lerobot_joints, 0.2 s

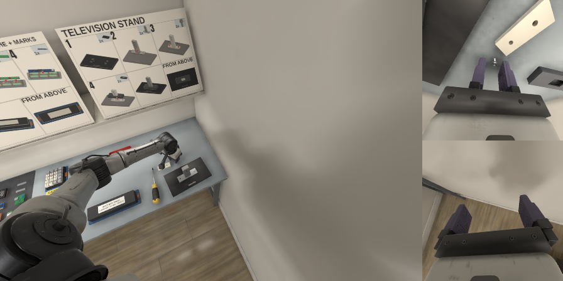R joints -51 -8 20 119 55 -28 127, 171 -311 69, 77 2 -63, -1 -100 -5, 94. L joints 12 48 -29 74 52 -69 17, 418 491 24, 0 -1 -100, -18 98 -1, 28. Torso joints 525. Base. Head 40 56. Camera 215 46 862, 43 36 -83, 64 -77 0
{"right_j1.pos": -50.8, "right_j2.pos": -7.9, "right_j3.pos": 20.1, "right_j4.pos": 118.9, "right_j5.pos": 54.8, "right_j6.pos": -27.6, "right_j7.pos": 127.4, "right_grip.pos": 100, "left_j1.pos": 11.7, "left_j2.pos": 47.7, "left_j3.pos": -29.0, "left_j4.pos": 73.6, "left_j5.pos": 51.9, "left_j6.pos": -69.5, "left_j7.pos": 16.8, "left_grip.pos": 29, "t1.pos": 524.6, "forward.pos": 0.0, "left.pos": 0.0, "turn_left.pos": 0.0, "pan.pos": 40.0, "tilt.pos": 55.9}

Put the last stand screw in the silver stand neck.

{"right_j1.pos": -50.8, "right_j2.pos": -7.9, "right_j3.pos": 20.1, "right_j4.pos": 118.9, "right_j5.pos": 54.8, "right_j6.pos": -27.6, "right_j7.pos": 127.4, "right_grip.pos": 100, "left_j1.pos": 11.6, "left_j2.pos": 47.4, "left_j3.pos": -29.1, "left_j4.pos": 73.3, "left_j5.pos": 51.3, "left_j6.pos": -68.8, "left_j7.pos": 16.9, "left_grip.pos": 29, "t1.pos": 524.6, "forward.pos": -0.1, "left.pos": 0.1, "turn_left.pos": 0.0, "pan.pos": 39.9, "tilt.pos": 55.9}
